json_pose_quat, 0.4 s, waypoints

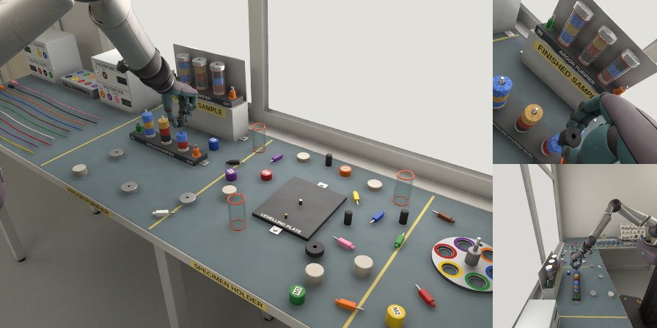R 620 155 117, 0 0 -100, 93 37 0, 22, tips 15 27 124, 24 64 125, 6 64 125, -10 43 56, -22 42 50. Base. Camera 103 -806 665, 51 66 -55, 78 -63 -4
{"arm": {"position": [0.620, 0.155, 0.117], "rotation": [0.001, -0.562, -0.827, -0.002], "gripper": 0.022, "thumb": [0.015, 0.027, 0.124], "index": [0.024, 0.064, 0.125], "middle": [0.006, 0.064, 0.125], "ring": [-0.010, 0.043, 0.056], "little": [-0.022, 0.042, 0.050]}, "base": [0.000, 0.000, 0.000]}

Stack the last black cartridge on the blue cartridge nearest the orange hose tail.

{"arm": {"position": [0.620, 0.154, 0.091], "gripper": 0.008, "thumb": [0.015, 0.033, 0.123], "index": [0.024, 0.062, 0.124], "middle": [0.006, 0.060, 0.123], "little": [-0.021, 0.041, 0.051]}}
